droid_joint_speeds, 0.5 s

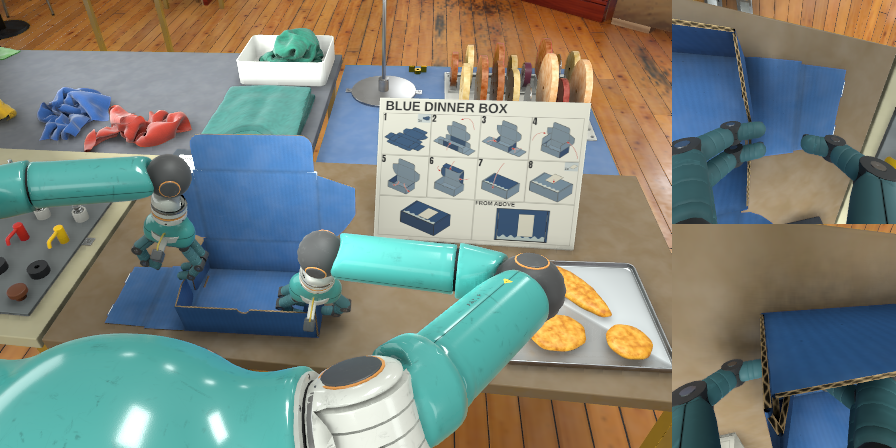R joints 74 59 -66 124 58 -75 -8, 444 -114 19, 30 17 -94, -4 98 17, 28, tips 0 -25 128, 12 21 131, -12 18 130. L joints 98 51 -79 100 85 -95 -21, 483 162 77, 1 25 -97, 1 97 25, 34, tips 0 25 129, 12 -26 132, -12 -25 131. Torso joints 449. Base. Camera -206 -256 805, 75 10 -65, 9 -99 -5

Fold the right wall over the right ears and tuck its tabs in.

[-0.01, 0.01, 0.00, 0.00, -0.01, 0.02, -0.02, 0.98, 0.000, 0.010, -0.005, 0.000, -0.008, -0.004, 0.000, -0.009, -0.003, 0.00, 0.00, 0.00, -0.01, 0.00, 0.00, 0.00, 0.74, 0.000, 0.000, 0.000, 0.000, 0.003, -0.003, 0.000, 0.000, 0.000, 0.000, 0.000, 0.000, 0.000]
